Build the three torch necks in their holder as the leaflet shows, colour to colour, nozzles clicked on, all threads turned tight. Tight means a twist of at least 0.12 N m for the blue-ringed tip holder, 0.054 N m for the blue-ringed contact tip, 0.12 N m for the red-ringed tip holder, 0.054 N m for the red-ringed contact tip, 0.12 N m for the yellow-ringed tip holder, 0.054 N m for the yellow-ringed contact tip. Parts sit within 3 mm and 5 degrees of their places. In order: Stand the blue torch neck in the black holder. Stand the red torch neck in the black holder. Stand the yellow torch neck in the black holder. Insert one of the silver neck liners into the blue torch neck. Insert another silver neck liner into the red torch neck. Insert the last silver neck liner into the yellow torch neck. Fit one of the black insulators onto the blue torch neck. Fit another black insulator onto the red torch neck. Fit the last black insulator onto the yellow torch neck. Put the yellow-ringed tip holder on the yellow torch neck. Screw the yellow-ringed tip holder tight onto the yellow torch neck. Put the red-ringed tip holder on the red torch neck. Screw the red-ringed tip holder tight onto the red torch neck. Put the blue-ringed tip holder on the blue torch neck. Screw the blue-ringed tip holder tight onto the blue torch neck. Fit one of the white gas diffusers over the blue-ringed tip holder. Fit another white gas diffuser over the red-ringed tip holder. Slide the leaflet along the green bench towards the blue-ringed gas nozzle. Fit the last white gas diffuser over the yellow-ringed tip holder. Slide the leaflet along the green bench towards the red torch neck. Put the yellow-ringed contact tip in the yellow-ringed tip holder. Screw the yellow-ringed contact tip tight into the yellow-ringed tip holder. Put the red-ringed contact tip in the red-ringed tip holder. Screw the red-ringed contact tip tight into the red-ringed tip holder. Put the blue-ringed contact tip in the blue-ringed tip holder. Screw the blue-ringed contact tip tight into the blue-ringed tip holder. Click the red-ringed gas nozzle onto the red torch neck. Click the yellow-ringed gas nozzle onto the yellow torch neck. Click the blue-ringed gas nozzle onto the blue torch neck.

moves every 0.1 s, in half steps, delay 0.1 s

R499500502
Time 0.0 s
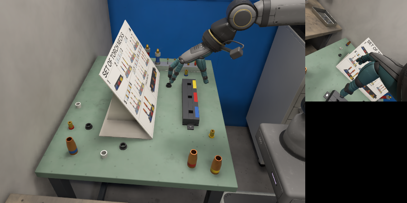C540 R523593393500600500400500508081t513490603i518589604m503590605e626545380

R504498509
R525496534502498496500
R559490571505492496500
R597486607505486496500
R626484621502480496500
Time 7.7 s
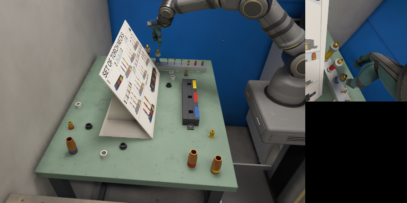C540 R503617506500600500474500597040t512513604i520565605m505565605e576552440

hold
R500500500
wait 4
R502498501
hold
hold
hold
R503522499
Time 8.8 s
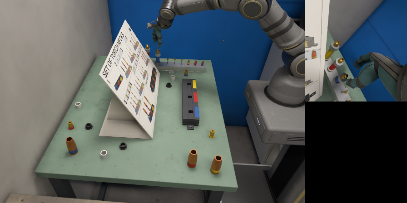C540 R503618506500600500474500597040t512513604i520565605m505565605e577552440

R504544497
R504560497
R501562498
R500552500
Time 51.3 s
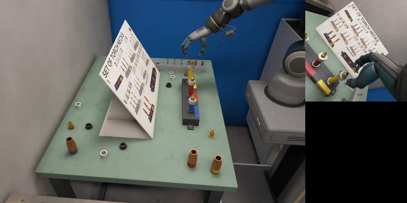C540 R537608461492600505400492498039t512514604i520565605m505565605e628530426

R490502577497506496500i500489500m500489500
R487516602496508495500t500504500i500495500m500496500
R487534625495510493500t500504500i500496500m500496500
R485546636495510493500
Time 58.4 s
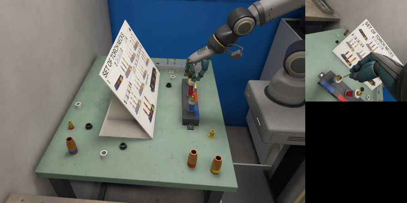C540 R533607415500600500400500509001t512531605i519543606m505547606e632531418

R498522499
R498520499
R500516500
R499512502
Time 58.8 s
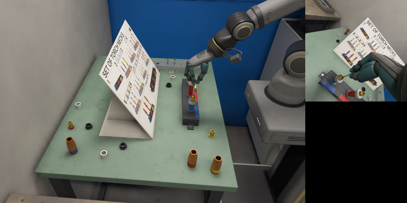C540 R533610415500600500400500509001t512531605i519543606m505547606e631531419

R499510502
R499510502
R499512502
R499512502
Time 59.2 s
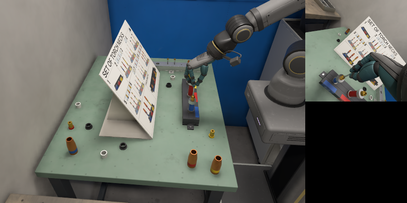C540 R533612415500600500400500509001t512531605i519543606m505547606e630531419

R497510501
hold
hold
R499500502
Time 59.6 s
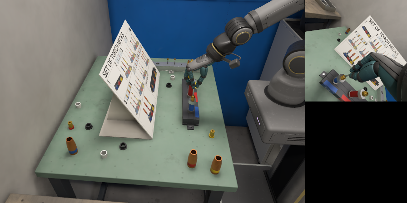C540 R533613414500600500400500509001t512531605i519543606m505547606e629531419

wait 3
R501506503
R502514505
R502526505
R500536504
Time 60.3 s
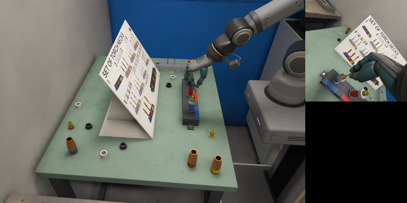C540 R533615415500600500400500509001t512531605i519543606m505547606e628531419

R499542502
R499544502
R497532501
hold
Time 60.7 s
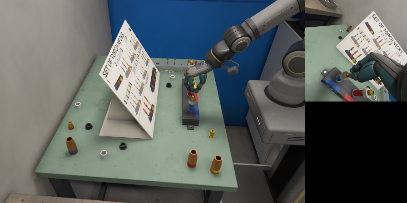C540 R533621415500600500400500509001t512531605i519543606m505547606e624531420

R500506500
hold
hold
hold
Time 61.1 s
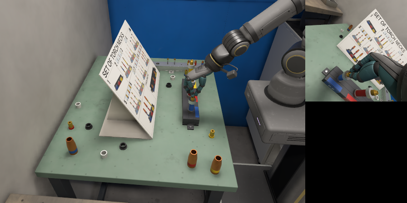C540 R533622415500600500400500509001t512531605i519543606m505547606e623531420

Rt501502499m500499499
Rt500501500i500501500
Rt500499500m500501500
Rt500499500m500502500
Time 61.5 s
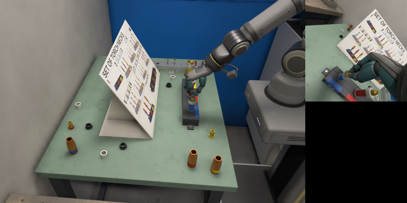C540 R533622415500600500400500509001t512530605i519542606m505546605e623531420

Rt500498500i500503501m500503501
Rt500498500i500506501m500503500
Rt500495500i501510501m500505500
Rt501494500i500512499m500506500
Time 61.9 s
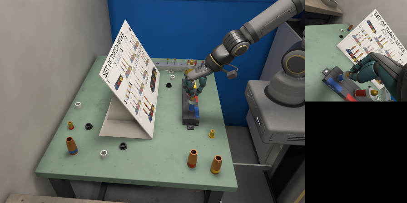C540 R533622415500600500400500509007t512527605i519544606m505550605e623531420

Rt501496500i501513499
Ri501508499m500502500
Ri501503500
hold
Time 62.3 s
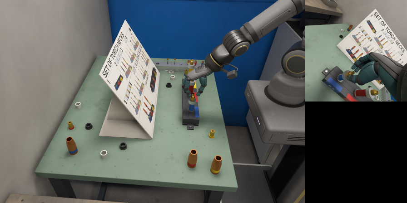C540 R533622415500600500400500509019t513524605i520555606m505555606e623531420

R498496504
R496478507
R495460518
R488450551
R483454591
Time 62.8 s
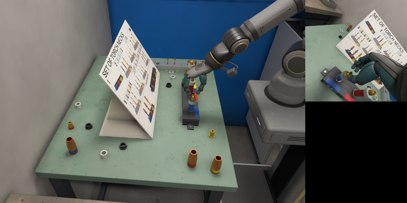C540 R532617417500600500400500509019t513523605i520555606m505555605e626530421

R475468630
R471486653
R467500664
R467510669
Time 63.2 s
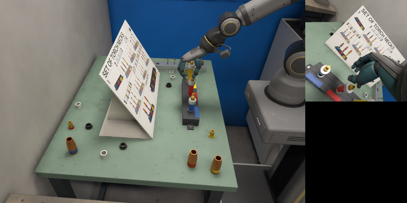C540 R528614440500600499400500509019t513523605i520555606m505555605e622530427

R467518669
R469524670
R468530667
R470534664
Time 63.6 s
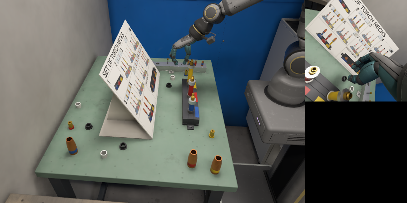C540 R523616464501600499400501509019t513523605i520555606m505555605e610532437

R471538653e435538585
R474538640
R477538622
R480540603502500501500
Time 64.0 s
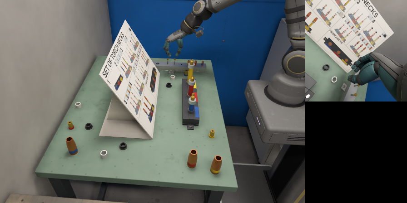C540 R519622489501600499400501509019t513523605i520555606m505555605e599539451

R484540580
R487540561
R492534539
R495528522
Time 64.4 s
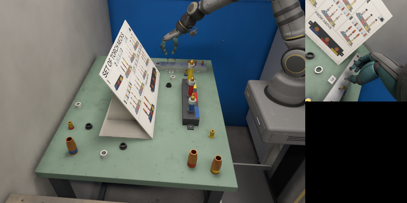C540 R516630503501600500400501509019t513523605i520555606m505555605e594545459

R498518508
hold
hold
hold
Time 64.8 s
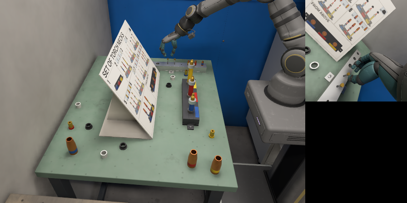C540 R516632505500600500400500509019t513523605i520555606m505555605e594547460

R498500499
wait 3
R500500500
hold
hold
R503514499
R503526499
R503532499
